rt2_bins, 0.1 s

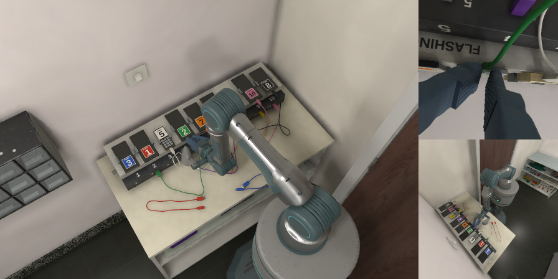R 628 91 914, 88 12 -46, -4 98 17, 10. Base. Camera -120 429 2403, 42 -24 -88, -55 -84 -3

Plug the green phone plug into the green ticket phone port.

0 130 127 128 130 128 128 255 128 128 128
